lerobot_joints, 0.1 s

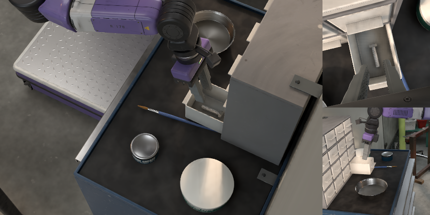R joints -42 81 -76 66 71 -83 17, 505 691 99, 1 28 -96, 100 -1 0, 28. Torso joints 394. Camera 1114 942 1266, -40 -24 -89, -47 88 -3
{"j1.pos": -42.5, "j2.pos": 80.6, "j3.pos": -76.2, "j4.pos": 66.3, "j5.pos": 70.7, "j6.pos": -82.8, "j7.pos": 16.8, "grip.pos": 26, "t1.pos": 394.1}

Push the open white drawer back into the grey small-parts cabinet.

{"j1.pos": -32.9, "j2.pos": 78.2, "j3.pos": -76.8, "j4.pos": 83.2, "j5.pos": 68.6, "j6.pos": -82.9, "j7.pos": 23.5, "grip.pos": 26, "t1.pos": 393.3}
